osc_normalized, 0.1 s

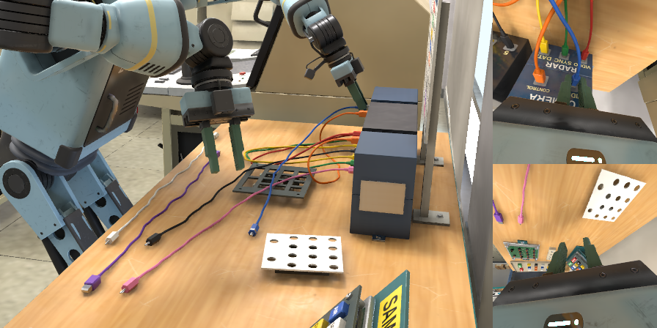R 443 -415 178, 29 -41 -87, 82 57 1, 32. L 597 291 121, 50 0 -87, -1 100 0, 15. Base. Camera 733 -1383 528, -24 91 -33, 97 26 0

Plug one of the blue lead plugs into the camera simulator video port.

[0.000, 0.000, 0.000, 0.000, 0.000, 0.000, 0.42, 0.015, -0.001, 0.000, 0.000, 0.000, 0.000, 1.00, 0.000, 0.000, 0.000]
